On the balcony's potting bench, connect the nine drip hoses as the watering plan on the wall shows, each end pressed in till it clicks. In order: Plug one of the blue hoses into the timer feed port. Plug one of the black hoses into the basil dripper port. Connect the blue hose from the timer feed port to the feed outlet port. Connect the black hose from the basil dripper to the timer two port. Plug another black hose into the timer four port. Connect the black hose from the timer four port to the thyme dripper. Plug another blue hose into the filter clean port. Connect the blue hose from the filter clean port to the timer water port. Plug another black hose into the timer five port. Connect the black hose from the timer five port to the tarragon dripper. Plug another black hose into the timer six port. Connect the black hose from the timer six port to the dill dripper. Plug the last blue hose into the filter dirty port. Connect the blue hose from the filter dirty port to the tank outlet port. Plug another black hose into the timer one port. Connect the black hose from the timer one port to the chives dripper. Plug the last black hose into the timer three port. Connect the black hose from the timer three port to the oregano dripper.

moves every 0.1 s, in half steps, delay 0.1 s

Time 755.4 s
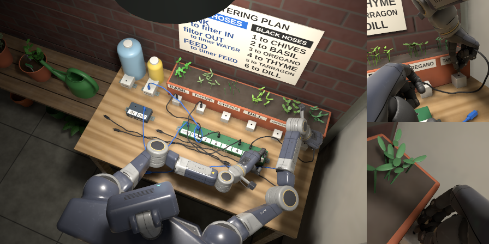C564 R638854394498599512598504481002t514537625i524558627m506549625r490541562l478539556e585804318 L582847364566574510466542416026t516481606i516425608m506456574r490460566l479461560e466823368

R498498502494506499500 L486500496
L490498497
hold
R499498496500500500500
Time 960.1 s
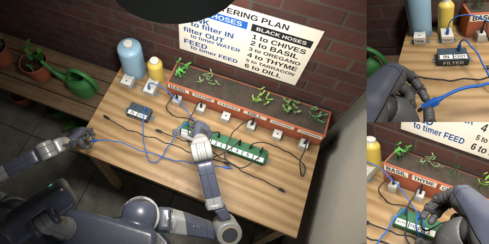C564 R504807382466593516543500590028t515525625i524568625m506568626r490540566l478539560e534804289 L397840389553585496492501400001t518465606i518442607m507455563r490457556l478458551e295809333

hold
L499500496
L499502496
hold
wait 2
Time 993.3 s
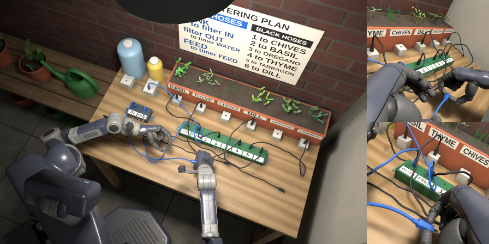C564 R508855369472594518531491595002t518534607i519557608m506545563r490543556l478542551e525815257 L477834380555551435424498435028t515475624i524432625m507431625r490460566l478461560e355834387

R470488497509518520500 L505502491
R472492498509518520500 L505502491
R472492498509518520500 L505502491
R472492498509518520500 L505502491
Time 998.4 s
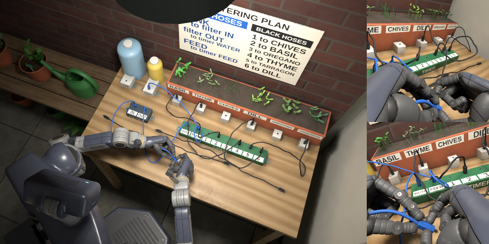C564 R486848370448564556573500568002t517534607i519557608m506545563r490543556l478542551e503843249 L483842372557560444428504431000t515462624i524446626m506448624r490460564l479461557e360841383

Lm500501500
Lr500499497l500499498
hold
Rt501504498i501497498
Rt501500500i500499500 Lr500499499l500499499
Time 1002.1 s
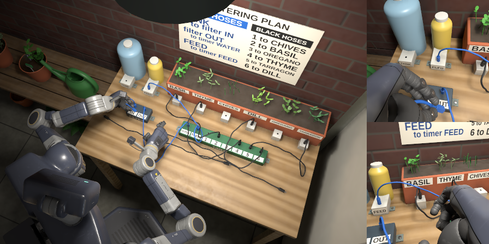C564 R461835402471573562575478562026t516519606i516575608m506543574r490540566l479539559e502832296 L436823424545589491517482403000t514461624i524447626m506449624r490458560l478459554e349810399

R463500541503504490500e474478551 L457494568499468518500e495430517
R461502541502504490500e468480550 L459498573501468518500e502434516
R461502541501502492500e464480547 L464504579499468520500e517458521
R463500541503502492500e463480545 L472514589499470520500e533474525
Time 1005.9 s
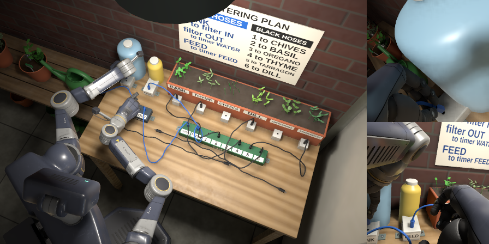C564 R435831434492575566572458556026t516519606i516575608m506543574r490540566l479539559e472814327 L421851482510599505574496432000t514461624i524447626m506449624r490458560l478459554e373801414

hold
L501498496
hold
hold
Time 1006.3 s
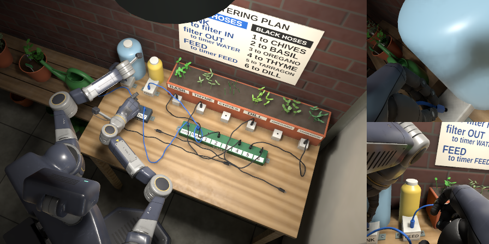C564 R434830434492575566572458556026t516519606i516575608m506543574r490540566l479539559e472814327 L420852481510599505574496432000t514461624i524447626m506449624r490458560l478459554e371802413

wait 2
L498498498
L498500498
L498502498
L500506498
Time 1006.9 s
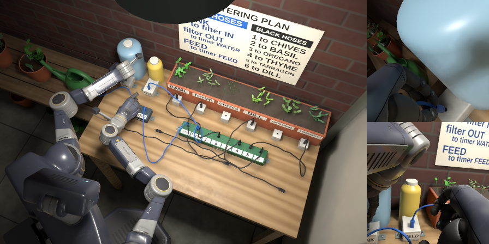C564 R434830434492575566572458556026t516519606i516575608m506543574r490540566l479539559e472814327 L420852481510599505574496432000t514461624i524447626m506449624r490458560l478459554e371802413

L500508498
L501506496
L501502496
hold
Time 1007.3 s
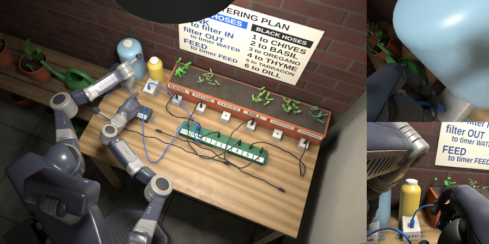C564 R434830434492574566572458556026t516519606i516575608m506543574r490540566l479539559e472814327 L420854481510599505574497432000t514461624i524447625m506449624r490458560l478459554e372803413

hold
hold
L502502498
L502502500
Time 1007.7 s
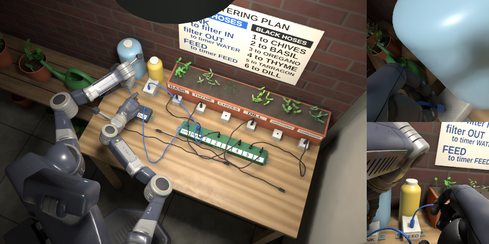C564 R434830434492575566572458556026t516519606i516575608m506543574r490540566l479539559e472814327 L420854481509599505574497432000t514461624i524447625m506449624r490458560l478459554e372803413

L504504501
L506506501
hold
L504508499
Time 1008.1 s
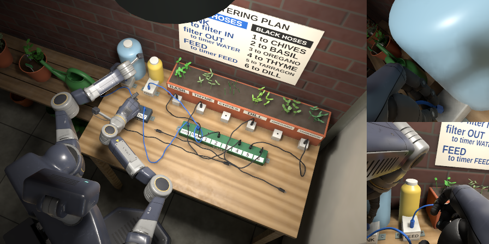C564 R434830434492574566572458556026t516519606i516575608m506543574r490540566l479539559e472814327 L421854482509599506574497432000t514461624i524447625m506450624r490458560l478459554e373803414

hold
hold
L500506498
hold
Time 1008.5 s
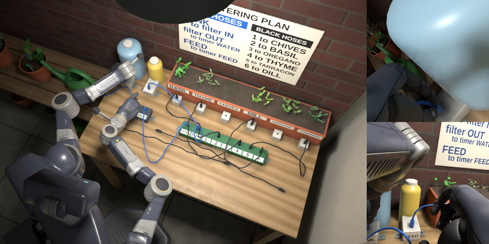C564 R434830434492574566572458556026t516519606i516575608m506543574r490540566l479539559e472814327 L421854482509599506574497432000t515461624i524447625m506450624r490458560l478459554e373803414

hold
L500514498
L498520498
L498520498
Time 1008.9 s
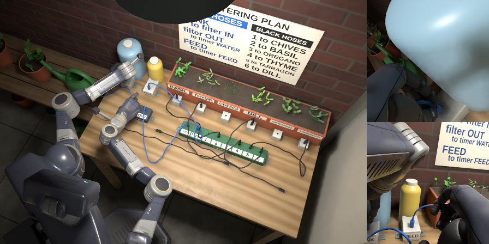C564 R434830434492574566572458555026t516519606i516575608m506543574r490540566l479539559e472814327 L421855483510599506573497432000t515461624i524447625m506450624r490458560l478459554e373803413

hold
hold
L499530496t501494498i499504499
L497540493t501493498
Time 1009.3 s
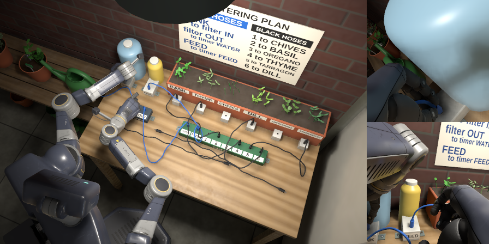C564 R435830434492574566572458555026t516519606i516575608m506543574r490540566l479539559e472814327 L421855483510599506573497432000t515462624i524447625m506451623r490458560l478459554e374804413

L495538493r499500499l500500499
Lr499499498
hold
Ll501500499
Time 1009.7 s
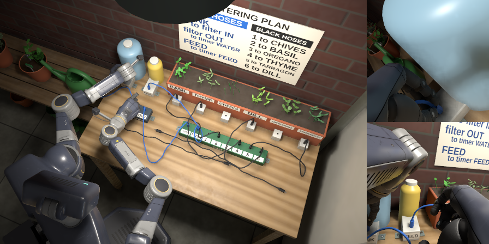C564 R434830434492574566572458555026t516519606i516575608m506543574r490540566l479539559e471814327 L421856482510599507574497432000t514461624i525447626m506451624r490458558l478459553e373805413

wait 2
L501518496
L500506498t501494499e504492503
L500498498i498503499
L501492496r500501501l500500501
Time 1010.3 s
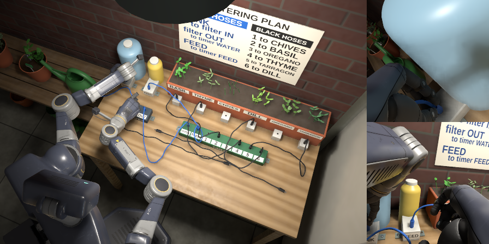C564 R435830434492574566572458556026t516519606i516575608m506543574r490540566l479539559e472814327 L421856482510599506574497432000t514462624i525448626m506451624r490458558l479459553e373804413

L501492496i499503499
hold
Lr500500501l501500501
L498494498r500500501
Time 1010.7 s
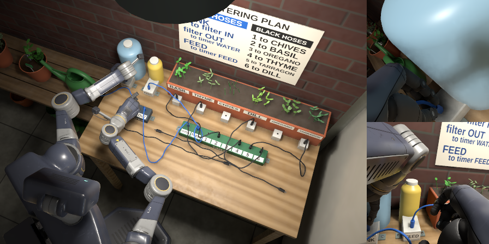C564 R434830435492575566572458556026t516519606i516575608m506543574r490540566l479539559e472814327 L421856482509599505574496432000t514461625i524447626m506449624r490458559l478459553e373803413

hold
hold
hold
hold
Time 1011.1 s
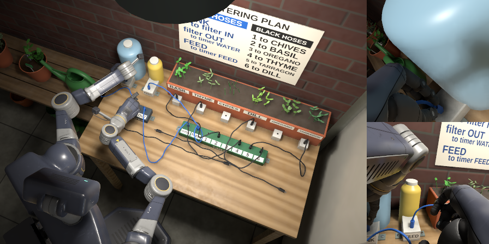C564 R434830434492575566572458556026t516519606i516575608m506543574r490540566l479539559e472814327 L421855482510599505574496432000t514461625i524447626m506449624r490458560l479459554e373803413

Rt501504500i501495500 L501498496t501495499r500500501
Lt501500499i499499499m500496500r500500502l500500501
Ri500496500 Lt501507500i501492500m500489501r500502503l500500503
Rt500502500 L500500498t501512500i500487500m500485501r500502504
Li499488500m500488501
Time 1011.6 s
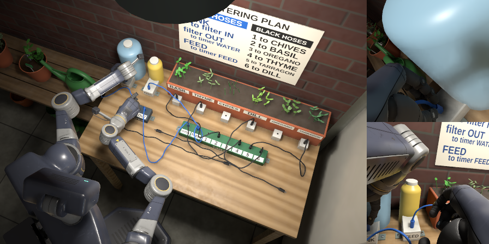C564 R434830434492575566572458556020t517522606i517570608m506543574r490540566l479539559e472814327 L421855482509599505574497432007t515464624i525442626m506442625r490459562l478459556e373803413

Rt500499500i501497499m500500499r500500499l500500499 L499494496i499493500r500500502l500500502
Rt500501500i500499500m500500501r499500500l501500500 L499472494r500500502
Rt500501500i500501500m500500501r499500500 L497446491l500501501
Rt500501500r500500501l500500501 L491428478r500500501
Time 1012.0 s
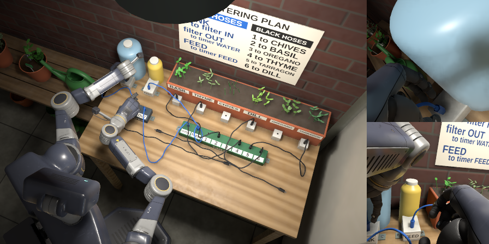C564 R434831435492575566572458556018t517523606i517569607m506543574r490540566l479539559e472814327 L421851482510599505574496432025t515473625i524433626m506433626r490460566l478459558e373802414

Ri500501500 L485422463500504498500e472466500
L479436450503514494500l501501501
L475452441505524493500
L472468443505530491500
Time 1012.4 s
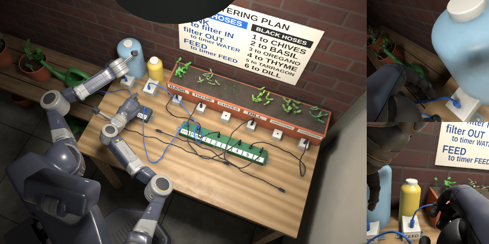C564 R435831434492575566572458556018t517524606i517570608m506543575r490540567l478539560e472814327 L418837474513599506568496427025t515473625i524433626m506433626r490460566l479461559e365796412

L476480448506532489500
L478486448508532487500e427516450
L478486448508532489500e428516444
R501498496 L477486450508532489500e434522439
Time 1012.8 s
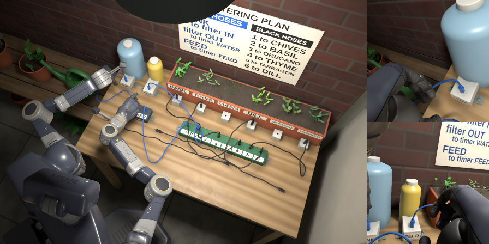C564 R434831434492575566572458556018t517524606i517570608m506543575r490540567l478539560e472814327 L413833462522597508548496413025t515473625i524433626m506433626r490460566l479461560e348799402

L477486450506532489500e441522436
L477486450506532489500
L479484450508530489500
L482486459505526491500e484566443
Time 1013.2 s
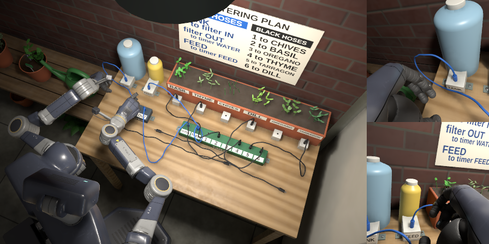C564 R434830434492575566572458556018t517524606i517570608m506543575r490540567l478539560e472814327 L408829450533594507523499403025t515473625i524433626m506433626r490460566l479461560e332806384

L486490470503520492500e520602461
L493496483e525574482
hold
L500500498500500500500
